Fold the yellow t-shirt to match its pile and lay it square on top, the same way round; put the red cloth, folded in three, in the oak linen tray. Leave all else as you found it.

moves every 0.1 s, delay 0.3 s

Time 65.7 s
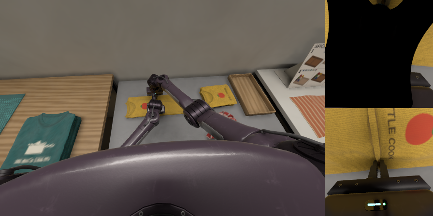C561 R484675370499600509400499491007e533592297 L487675337498597526599499511008e446616245 E494562

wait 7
L500500499500500500504
hold
hold
hold
L500500499500500500494
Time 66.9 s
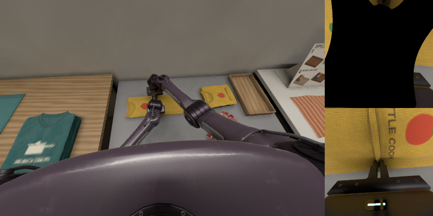C561 R484675370499600509400499491007e534592296 L487675337498597526599499511008e446616244 E494562

L500500499500500500494
L500500499500500500494
hold
hold
hold
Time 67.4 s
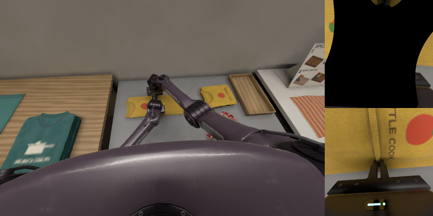C561 R484675370499600509400499491007e534592296 L487675337498597526599499511010e446616244 E494562

hold
L500500499500500500490
hold
hold
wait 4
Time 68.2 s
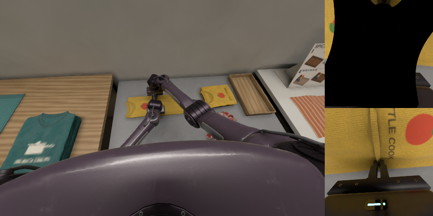C561 R484675370499600509400499491007e534592296 L487675336498597526599499510005e446616244 E494562

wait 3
Le493500505
Le487500507
Le489499506
Le491499506
Le492499507
hold
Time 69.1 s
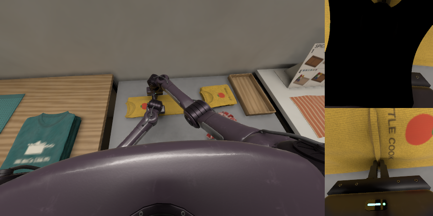C561 R484675370499600509400499491007e534592296 L487675336497597526599500511005e442616245 E494562

Re497489509 Le498498505
Re497482515 L500500499500500500500
Re495481515 L500500500
Re492480514
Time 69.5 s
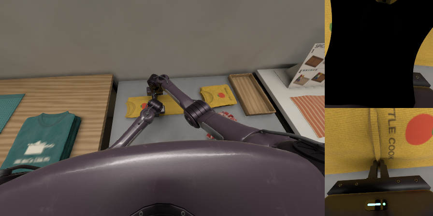C561 R484675370499600509400499491007e534592296 L487675336498597526599500510005e438615247 E494562

Re489479513
Re488480510
R501498499 L500498499
R500496499 L499497499
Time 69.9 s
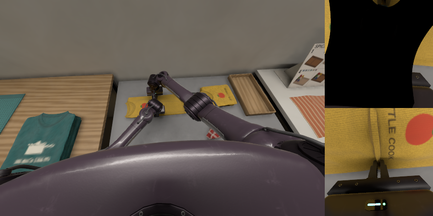C561 R484676370499600509400500491007e533585302 L487675337498597526599500510005e437615248 E494562

R499493498 L499494499
R498490498500500501500 L498491499
R498487498 L497488498500500501500
R496485498500500501500 L495486498
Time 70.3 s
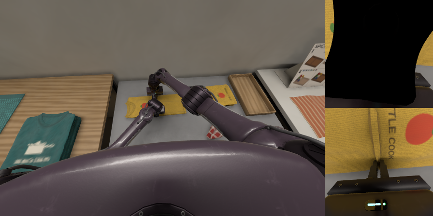C561 R484675370499600509400499491007e531580305 L487675336498597526599500510005e437615247 E494562

R494483498500500502500 L494483499
R493482498500500503500 L492482498
R491481497500500504500 L490482497
R489481496500500504500 L488482497501500501500
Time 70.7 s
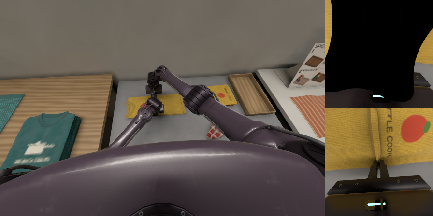C561 R482670370497600508400498491007e532581305 L485670336497597526599500510005e436615247 E494562

R487481496500499504500 L486482497502500501500
R485482496500499505500 L485482497
R484482496500500505500 L485483497501500500500
R484483496499500505500 L484483497
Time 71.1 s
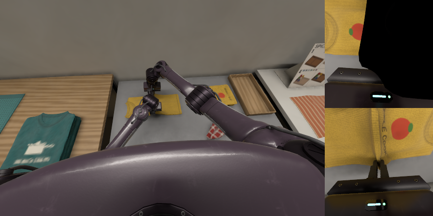C561 R478662369492599508401493491007e534581305 L481662335497596526599501510005e434615244 E494562

R484482496500500505500 L483483497502500500500
R484483496500500505500 L484484496
R484483495500500505500 L484484496501500501500
R484483496500500505500 L484483497501499501500
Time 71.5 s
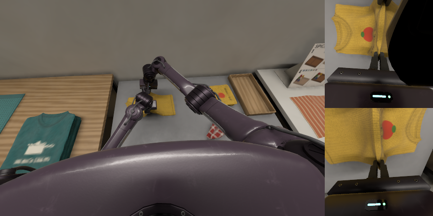C561 R471655368485599508402486491007e534580306 L474654334497596528600500510005e433616240 E494562

R485483496500500505500 L484483497501499500500
R485483496500500505500 L485484496502500500500
R485483496500500505500 L485484496
R484483496500500506500 L484484497501500501500
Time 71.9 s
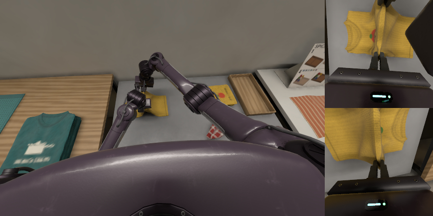C561 R463647367478597508403478491007e532580306 L467647333496595530600501510005e432616236 E494562

R484483496500500506500 L485483497
R485484496500500505500 L485484497501499500500
R485484496500500505500 L486485497502499500500
R486485496500500505500 L487486497502500501500
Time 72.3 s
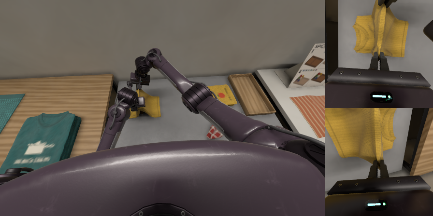C561 R456640366470595508405471491006e530579306 L459640332497595532600500510005e434616232 E494562

R488487497500500504500 L488488497
R491490498500500503500 L490490497
R493492498500500503500 L493492498501500500500
R495494497 L495494498
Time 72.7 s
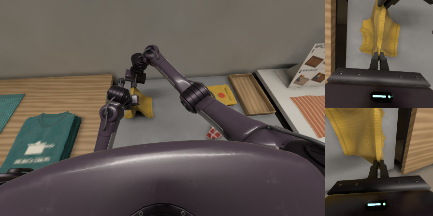C561 R449634364463593508407464491006e528577305 L453633331496594535600500510005e436616230 E494562

R497495497500500502500 L497495498
R499497498 L498496499
hold
R501498499
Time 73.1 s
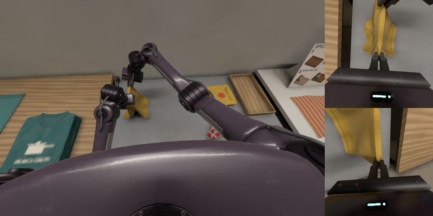C561 R445630364460591507409460492006e527576305 L449630330496593535600500510005e438616229 E494562

hold
hold
hold
hold
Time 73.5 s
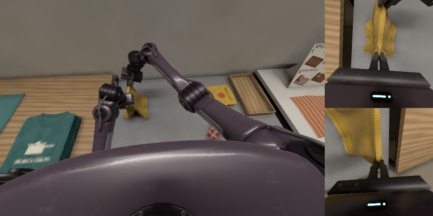C561 R444630364459591507409459492006e527576305 L448629330496593535600500510005e438616229 E494562

R502500498 L502499499
hold
hold
hold
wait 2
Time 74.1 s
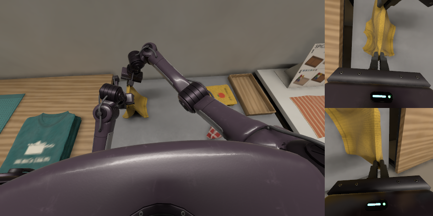C561 R444630364459591507409459492006e527577305 L448629330496593535600500510005e438616230 E494562

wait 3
R502498499 L501499498
R502494499e499495500 L501495498e501496501
R501487499e499488500 L501488499e501489502
R500481498e499480501 L501481499e501483503
R501476498e499477501 L501476499e502480504
R502473498e499476501 L501473499e502479505
R501476498e499476501 L502476499e501479504
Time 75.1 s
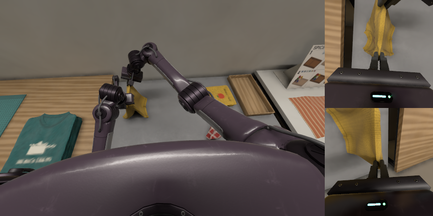C561 R444629364459591507409459492006e527578305 L448629330496593535600500510005e438617229 E494562

R501478499e499477501 L502478499e500480503
R501479499e499478501 L501480499e500480502
R501478499e499477501 L501479499e501480502
R502479498e500477501 L501479498e501480502
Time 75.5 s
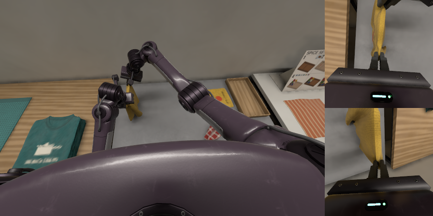C561 R444628364459591507409459492006e527576305 L448627330496593535600500510005e439617230 E494562

R502480498e500478501 L501480498e500480502
R502480499e499479501 L501481499e500480502
R501482498e499479500 L501482499e500480501
R501487498e500481500 L501486499e499481500
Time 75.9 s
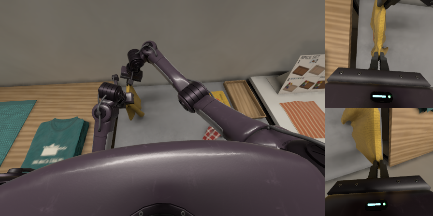C561 R444628364459591507409460492006e527577305 L448627330496593535600500510005e439618230 E494562

R502493499 Le499490500
hold
hold
R501498499
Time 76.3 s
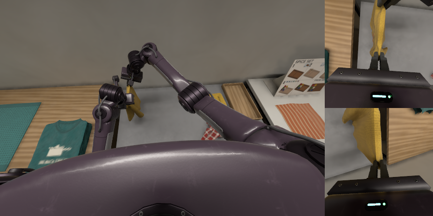C561 R444630364459591507409460492006e527577305 L448629330496593535600500510005e439617229 E494562

L501498499
hold
hold
hold
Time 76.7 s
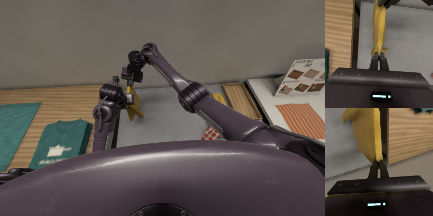C561 R444630364459591507409459492006e527577305 L448629330496593535600500510005e438616229 E494562

hold
hold
hold
hold
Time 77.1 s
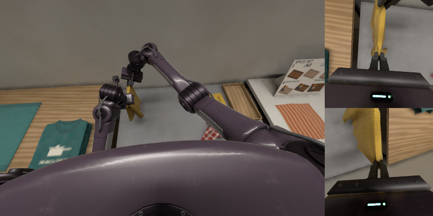C561 R444630364459591507409459492006e527577305 L448629330496593535600500510005e438616229 E494562

hold
hold
hold
hold
hold
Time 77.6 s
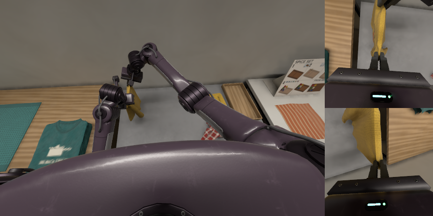C561 R444630364459591507409459492006e527577305 L448629330496593535600500510005e438616229 E494562

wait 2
L501500499
R501504498e499503501 L501504499e500505503
R501513498e499512501 L501512499e501514503
R502520499e499518501 L501520499e501520502
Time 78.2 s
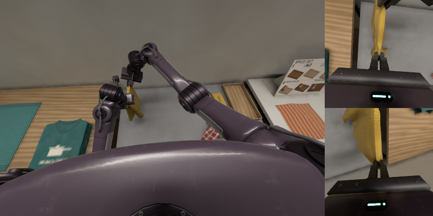C561 R444630364459591507409459492006e527577305 L448629330496593535600500510005e438616229 E494562

R502523499e500520500 L501524499e499521501
R501523499e500519500 L501524499e499520500
R501520499e499518501 L501520498e500520501
R502516498e499517501 L501516498e501520503
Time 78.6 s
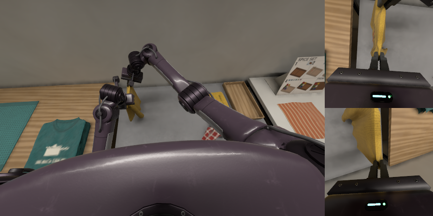C561 R444630364459591507409459492006e527576305 L448630330496593535600500510005e438615229 E494562

R502511498e499516502 L501511499e503520506
L501504499e502511506
R501499499 Le501503504
L502499499
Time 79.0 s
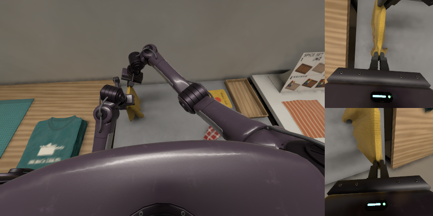C561 R445631363459591507409460492006e527576305 L448630330496593535600500510005e438615229 E494562

hold
hold
hold
B500499500
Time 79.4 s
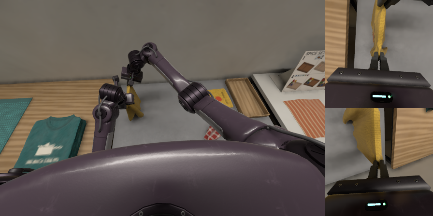C561 R444629364459591507409459492006e527577305 L448629330496593535600500510005e438617229 E494562

B500495500
B501487500
B502479500
B502471500
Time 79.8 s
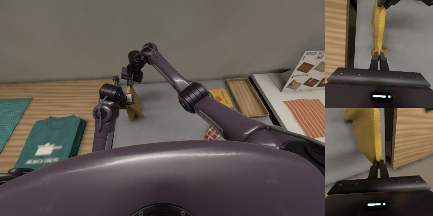C561 R445630364459591507409460492006e527577305 L448629330496593535600500510005e439616229 E494562

B503464500
B503457500
B504451499
B504446499
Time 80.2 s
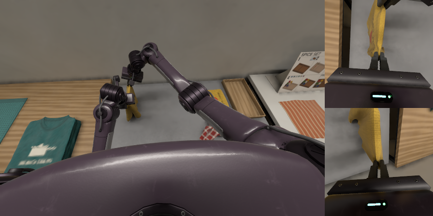C561 R445630364459591507409460492006e526577305 L449629330496593535600500510005e437616229 E494562

B504442500
B504439500
B505436500
B505434500
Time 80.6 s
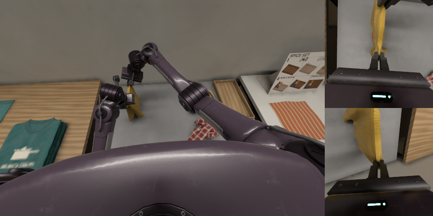C561 R445629364459591507409460492006e528577305 L449629330496593535600500510005e439617230 E494562

B505432500
L501499499 B505433499
B505434499
B505436500
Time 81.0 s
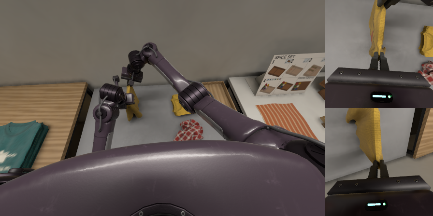C561 R445630364459591507409459492006e523577304 L449629330496593535600500510005e435616229 E494562

B505438500
B504442500
B504447500
B504452500
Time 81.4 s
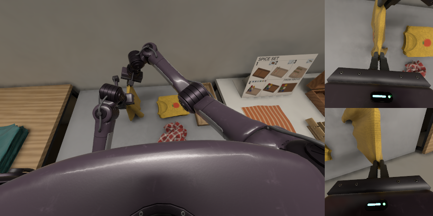C561 R444629364459591507409459492006e523577304 L448629330496593535600500510005e435616229 E494562

B503458500
B502465500
B502473499
B502480499
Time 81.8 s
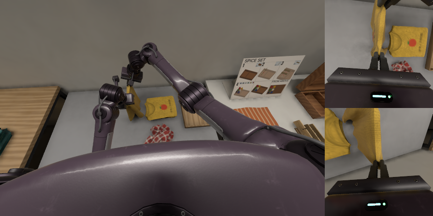C561 R444629363459591507409459492006e524577305 L448629330496593535600501510005e435616229 E494562

B501487500
hold
hold
hold
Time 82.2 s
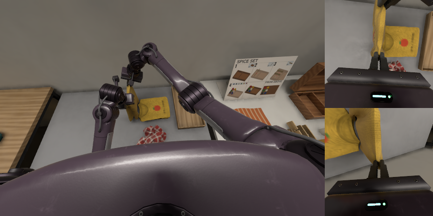C561 R444629364459591507409459492006e525577305 L448629330496593535600501510005e437616229 E494562

hold
hold
hold
hold
